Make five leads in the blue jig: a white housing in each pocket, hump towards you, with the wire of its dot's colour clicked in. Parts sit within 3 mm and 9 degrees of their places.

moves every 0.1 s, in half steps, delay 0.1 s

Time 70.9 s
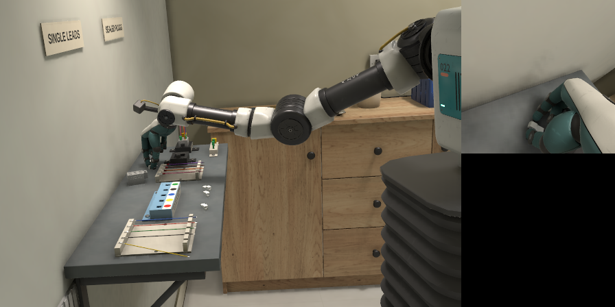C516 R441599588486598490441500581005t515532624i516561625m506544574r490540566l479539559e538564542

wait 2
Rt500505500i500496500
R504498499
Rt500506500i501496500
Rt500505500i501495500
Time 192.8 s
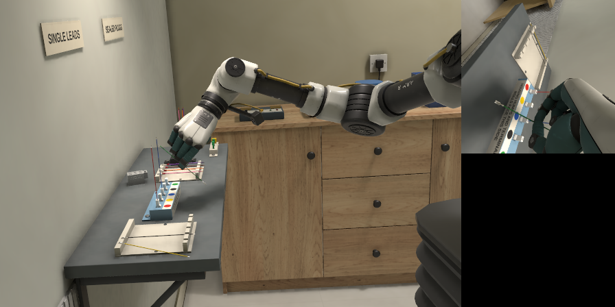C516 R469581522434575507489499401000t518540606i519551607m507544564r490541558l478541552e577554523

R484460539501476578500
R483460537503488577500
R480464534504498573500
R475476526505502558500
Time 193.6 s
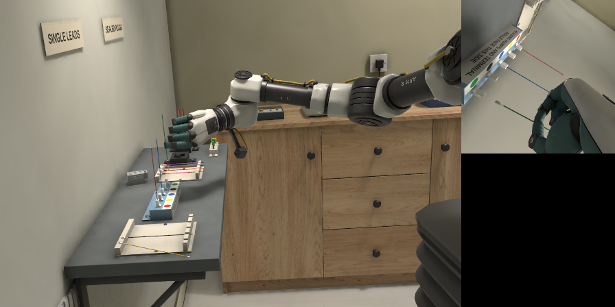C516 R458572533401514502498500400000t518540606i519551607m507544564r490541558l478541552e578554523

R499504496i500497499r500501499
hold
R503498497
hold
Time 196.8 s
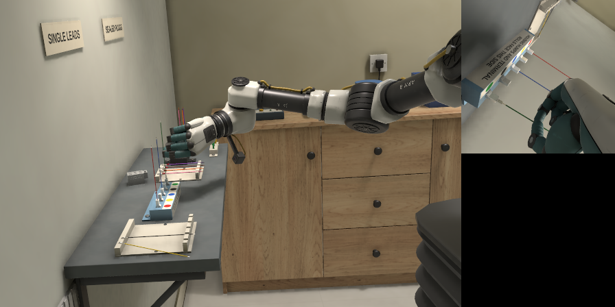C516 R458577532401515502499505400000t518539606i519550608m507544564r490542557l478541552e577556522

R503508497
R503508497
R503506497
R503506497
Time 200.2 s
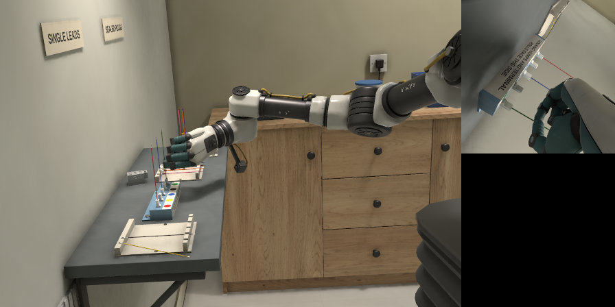C516 R458582532401516506494505400000t518541606i519552608m507544570r490541562l479540556e578558521

Rm500500497r500500497l501501498
Rm500500497r500500497l500501498
R501498497m500500497l500500498
R501496497m500500497r499501498l500500498
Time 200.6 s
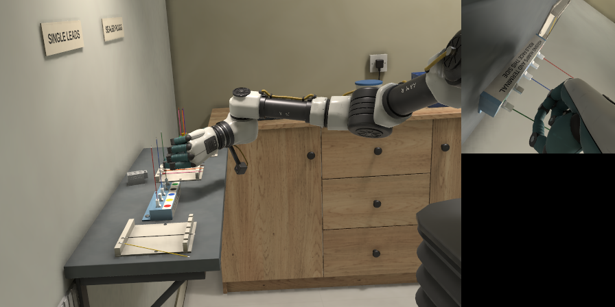C516 R458582532401515506494505400000t517541606i519552608m507544566r491541559l479541553e578558521

hold
R504494499m500501498r500501499l500501498
hold
Rr500501499
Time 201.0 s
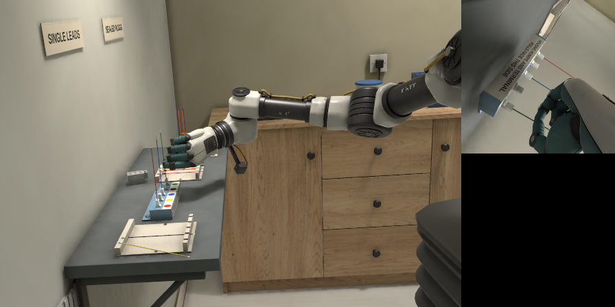C516 R458582532401516506494505400000t517541606i519552608m507545563r490542557l478541551e578558522

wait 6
R504498499
R504500499
R503502497
R503496497
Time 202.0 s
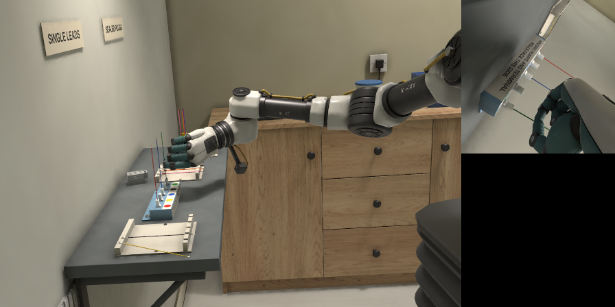C516 R458582532401515506494505400000t517541606i519552608m507545562r490542556l478542551e578558521

hold
hold
hold
hold
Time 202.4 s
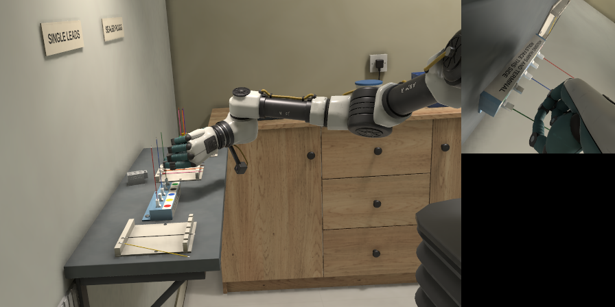C516 R458582532401516506494505400000t517541606i519552608m507545562r490542556l478542551e578558521

hold
R506496498t502513491i503488492
Rt501506497i501495497
R506494498t500499500i500501500
R508494497t500497500i500503500
R509494497499500498500t500495500i499505500
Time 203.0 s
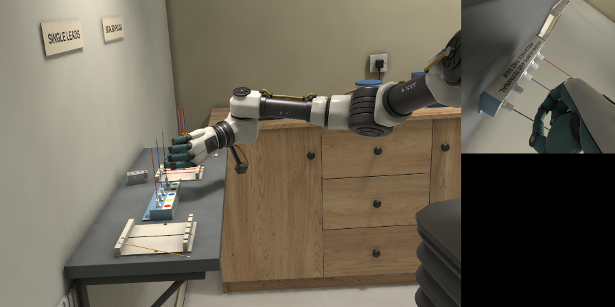C516 R459582532401516506494505400000t517541607i519552608m507545562r490542556l478542551e579558522

R514494493501500496500t500494500i499507500m500499504r500499502l500499503
R521498486501496485500m500499506r500498506
R526504476498494471500m499500506l501498506
R524512464496494453500m499500506l500499504
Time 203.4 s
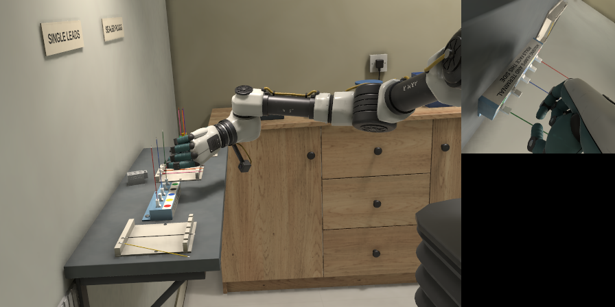C516 R462583531403522505496505400001t517535606i518559608m507544567r490541560l478541554e582555524

R520518455495498436500m500500502r500500502l500500503
R517518452497506429500m500500502r500500502l500500502
R518518454496518427500m500500502r500500502
R519516457497534429500r500500502
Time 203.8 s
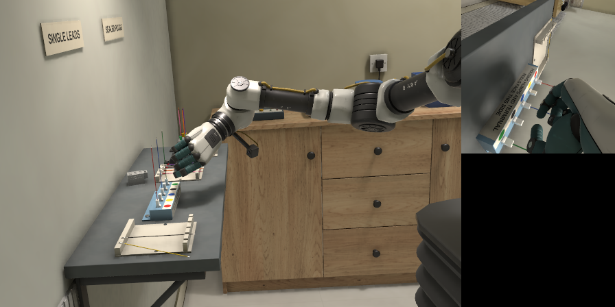C516 R466588522420560504498504400002t517534606i518560608m506544571r490540564l478540558e578558521

R520514461499546430500m500500502r500500502l500500501
R523512462501560434500m500500502
R524510464503572440500
R526508464503584448500l501499501
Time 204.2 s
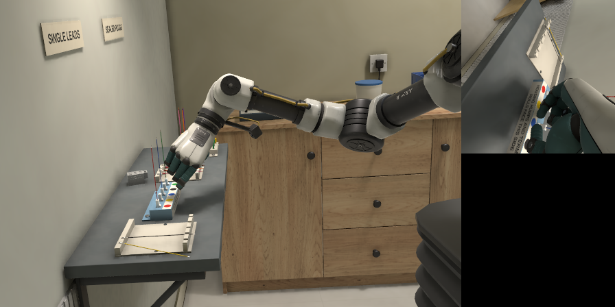C516 R471593516460589523468510406002t517534606i518560608m506543573r490540566l478540559e569568512

R526504464504592456500
R524502460502596468500
R519498457501598478500
R514496455500600487500
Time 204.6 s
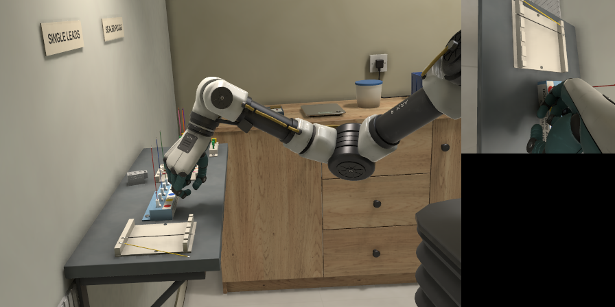C516 R477595509505594534424526441002t517534606i518560608m506543574r490540566l479539560e561578498

R508494451498602494500
R501494447494602502500
R494494445493600509500
R486494441493600515500
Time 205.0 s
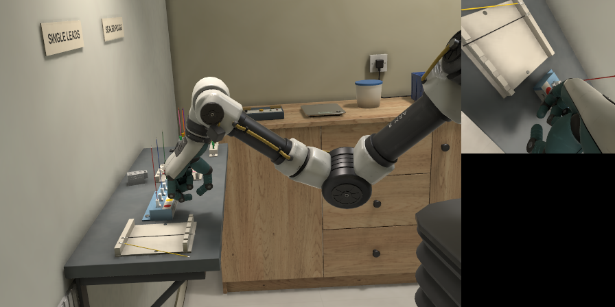C516 R479594499527595519404527502002t517534606i518560608m506543574r490540566l479539560e554585481

R478496438493600517500
R471494434494600519500
R466496431495598521500
R464496428498596524500
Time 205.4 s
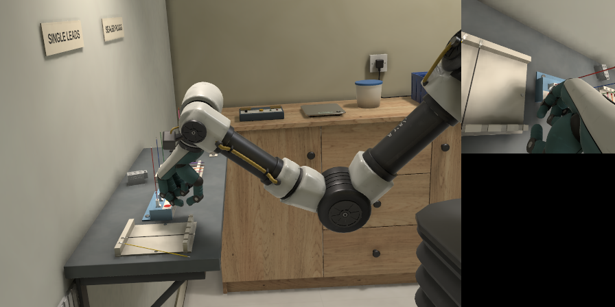C516 R474594485520598496424518562002t517534606i518560608m506543574r490540566l479539560e547586460

R463498424503598527500
R467498423507594527500
R471496423512586528500
R481494439512564523500
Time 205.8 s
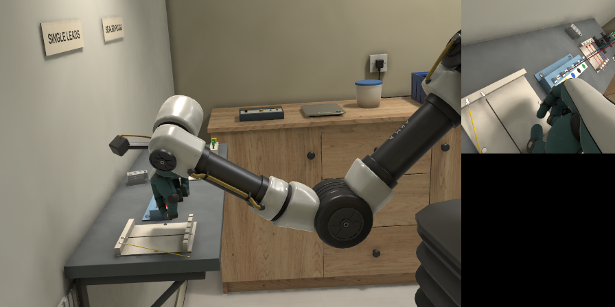C516 R466594470498600492475507596002t517534606i518560608m506543574r490540566l479539560e543582440

R489494455510544518500
R497494478506524511500
R499496490
R501496497
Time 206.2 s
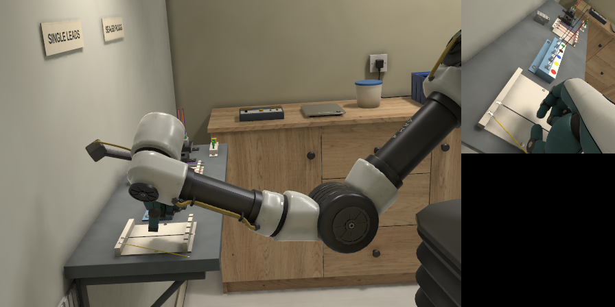C516 R463593463486599500502500600002t517534606i518560608m506543574r490540566l479539560e542580434

R502496499500500500500
hold
hold
hold
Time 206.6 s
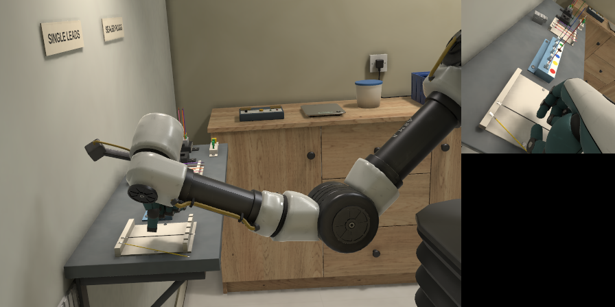C516 R463593463486599500502500600002t517534606i518560608m506543574r490540566l479539560e542579434

hold
hold
R501498497
hold
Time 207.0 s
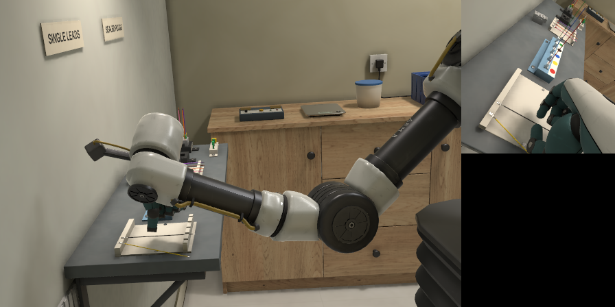C516 R463593463486599500502500600002t517534606i518560608m506543574r490540566l479539560e542579434

R502498499
hold
hold
hold
R503500501
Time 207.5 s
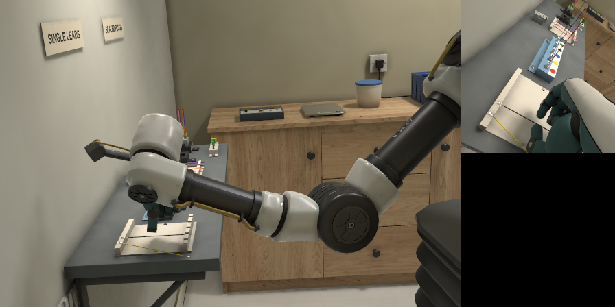C516 R463594463486599500502500600002t517534606i518560608m506543574r490540566l479539560e542579434

R503506503
R503512508
R504518511
R503520509
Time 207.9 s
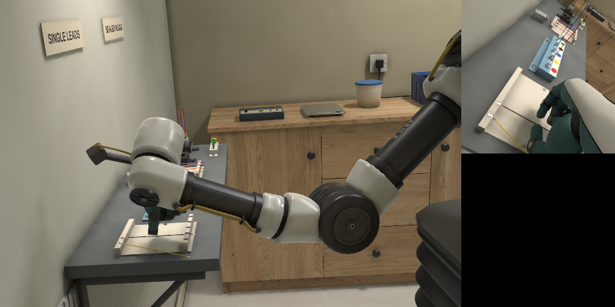C516 R463596465486599500502500600002t517534606i518560608m506543574r490540566l479539560e543581435

R504518505
R503512501
R502508499
hold
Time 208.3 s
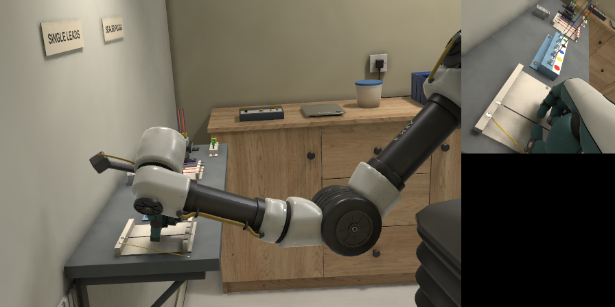C516 R463600466486599500502500600002t517534606i518560608m506543574r490540566l479539560e544582436

hold
hold
Rt500504500i501495500
hold
Ri500495500
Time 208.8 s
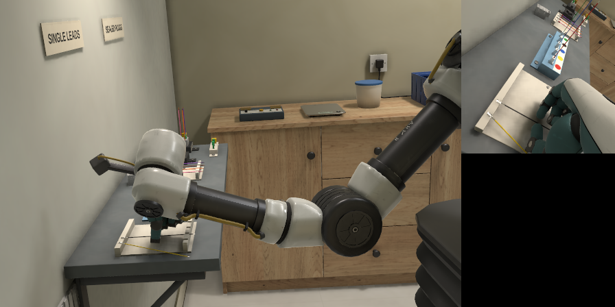C516 R463600466486599500502500600000t517537606i519556608m506543574r490540566l479539560e544582436

Rt500502500i500495499
hold
Rt500503500
Rt500504500i500498500
